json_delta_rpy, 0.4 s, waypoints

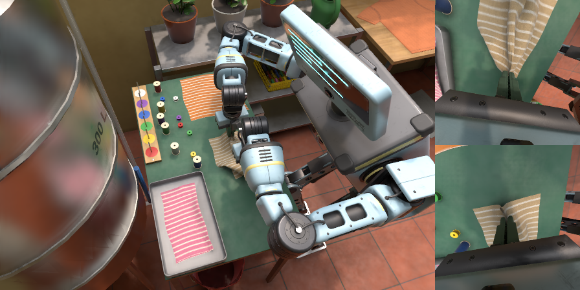R 409 -196 48, 0 0 -100, -100 -4 0, 2. L 399 -24 84, -1 0 -100, -100 -2 1, 2. Base. Camera 647 459 983, -15 -54 -82, -96 27 0

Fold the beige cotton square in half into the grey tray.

{"right": {"position": {"x": 2.9, "y": 6.4, "z": 43.3}, "rotation": {"roll": -0.1, "pitch": 0.0, "yaw": 0.8}}, "left": {"position": {"x": 4.9, "y": 11.2, "z": 31.4}, "rotation": {"roll": 0.0, "pitch": 0.0, "yaw": -1.5}, "grip": 0.00}, "base": {"forward": -0.1, "left": 0.1, "turn_left": 0.0}}
